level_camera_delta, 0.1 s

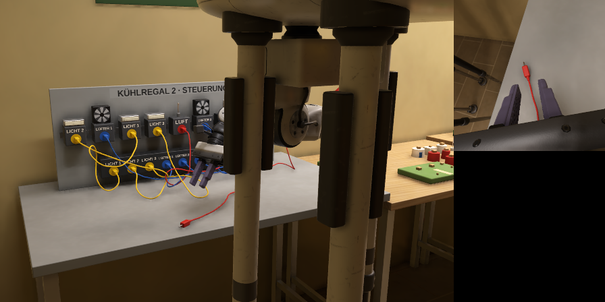R -84 397 1243, -41 76 -50, -78 0 63, 28. Base. Camera 508, 0 24 97, 100 0 0

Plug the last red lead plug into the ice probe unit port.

R484517471500488500500 B500500500
